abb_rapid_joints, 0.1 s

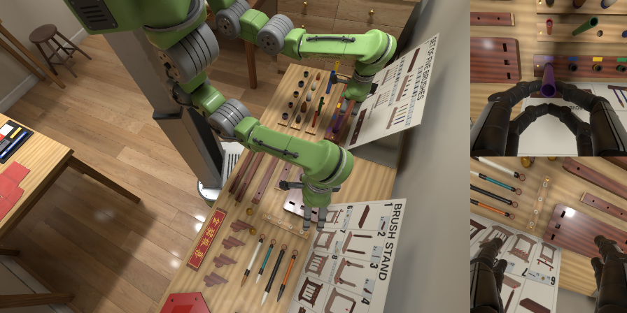R joints 39 -25 90 50 115 153 -14, 383 -446 178, 0 0 -100, 0 100 0, 126, tips 18 -74 147, 18 74 147, -18 74 147, -18 -74 147. L joints -32 26 46 33 50 -133 -33, 547 -97 153, 0 -1 -100, 40 92 -1, 12, tips 19 13 145, 18 -15 145, -18 -5 142, -18 4 142. Torso joints 733. Base. Camera 279 -664 866, -16 47 -87, 99 7 -15
T_ROB_R: MoveAbsJ [39.4,-24.7,89.7,49.9,115.3,153.3,-14.1], vmax, fine, tool0;
T_ROB_R: g_MoveTo 126.1;
T_ROB_R: Set_thumb [18.4,-73.9,146.7];
T_ROB_R: Set_index [18.4,73.7,146.7];
T_ROB_R: Set_middle [-18.4,73.7,146.7];
T_ROB_R: Set_ring [-18.4,-73.7,146.7];
T_ROB_L: MoveAbsJ [-32.0,26.0,46.5,33.0,49.5,-133.0,-32.5], vmax, fine, tool0;
T_ROB_L: g_MoveTo 12.4;
T_ROB_L: Set_thumb [18.7,13.4,145.0];
T_ROB_L: Set_index [18.4,-15.0,145.2];
T_ROB_L: Set_middle [-18.4,-5.0,141.6];
T_ROB_L: Set_ring [-18.4,4.2,141.8];
Set_torso [732.9];
Set_base [0.0,0.0,0.0];

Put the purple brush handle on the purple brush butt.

T_ROB_R: Set_index [18.4,73.6,146.7];
T_ROB_R: Set_middle [-18.4,73.6,146.7];
T_ROB_R: Set_ring [-18.4,-73.6,146.7];
T_ROB_L: MoveAbsJ [-32.0,25.9,46.0,33.3,49.2,-132.5,-32.9], vmax, fine, tool0;
T_ROB_L: g_MoveTo 0.0;
T_ROB_L: Set_thumb [18.6,-18.9,125.4];
T_ROB_L: Set_index [18.4,30.1,113.2];
T_ROB_L: Set_middle [-18.4,28.2,116.9];
T_ROB_L: Set_ring [-18.4,-30.4,115.7];
